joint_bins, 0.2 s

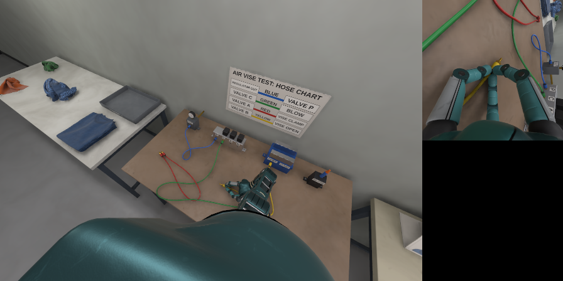R joints 6 28 37 17 -106 -62, 408 110 17, -10 80 -60, 82 41 40, 6, tips 0 -11 152, 8 5 151, -11 6 152. Torso joints 838. Base. Camera 93 37 864, 52 30 -80, 51 -86 0

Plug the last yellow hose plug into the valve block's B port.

128 128 129 128 127 128 0 128 128 128 128 128 128 128 128 128 128 128 128 128
